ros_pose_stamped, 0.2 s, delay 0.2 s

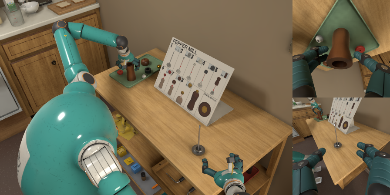R 469 -319 159, 25 89 -37, 96 -27 0, 80, tips 0 -49 146, 12 48 147, -12 48 147. L 378 514 78, 18 34 -93, -90 44 -1, 61, tips 0 40 139, 12 -38 140, -12 -38 140. Base. Camera 92 -820 960, 21 74 -64, 94 -33 -8
right_pose: {position: {x: 0.4693, y: -0.3187, z: 0.1590}, orientation: {x: -0.661, y: -0.498, z: -0.447, w: 0.340}}
right_gripper: {position: 0.0795}
right_thumb: {thumb_x: 0.0000, thumb_y: -0.0490, thumb_z: 0.1455}
right_index: {index_x: 0.0115, index_y: 0.0476, index_z: 0.1466}
right_middle: {middle_x: -0.0115, middle_y: 0.0476, middle_z: 0.1466}
left_pose: {position: {x: 0.3783, y: 0.5145, z: 0.0775}, orientation: {x: -0.519, y: 0.833, z: 0.097, w: 0.167}}
left_gripper: {position: 0.0608}
left_thumb: {thumb_x: 0.0000, thumb_y: 0.0395, thumb_z: 0.1391}
left_index: {index_x: 0.0115, index_y: -0.0384, index_z: 0.1396}
left_middle: {middle_x: -0.0115, middle_y: -0.0384, middle_z: 0.1396}
base: {forward: 0.0000, left: 0.0000, turn_left: 0.000}

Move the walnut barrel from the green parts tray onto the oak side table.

right_gripper: {position: 0.0799}
right_thumb: {thumb_x: 0.0000, thumb_y: -0.0492, thumb_z: 0.1455}
right_index: {index_x: 0.0115, index_y: 0.0480, index_z: 0.1466}
right_middle: {middle_x: -0.0115, middle_y: 0.0480, middle_z: 0.1466}
left_pose: {position: {x: 0.3784, y: 0.5146, z: 0.0776}, orientation: {x: -0.519, y: 0.833, z: 0.097, w: 0.167}}
left_gripper: {position: 0.0382}
left_thumb: {thumb_x: 0.0000, thumb_y: 0.0283, thumb_z: 0.1299}
left_index: {index_x: 0.0115, index_y: -0.0283, index_z: 0.1307}
left_middle: {middle_x: -0.0115, middle_y: -0.0284, middle_z: 0.1307}
